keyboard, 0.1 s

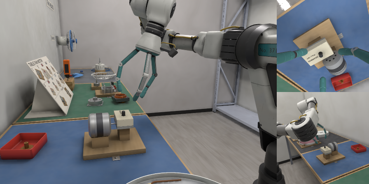R -19 171 654, -32 95 -5, -70 -27 -67, 78, tips 0 -45 199, 39 23 199, -40 23 199. Camera 357, 0 24 97, 100 0 0

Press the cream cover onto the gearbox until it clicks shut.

> x1
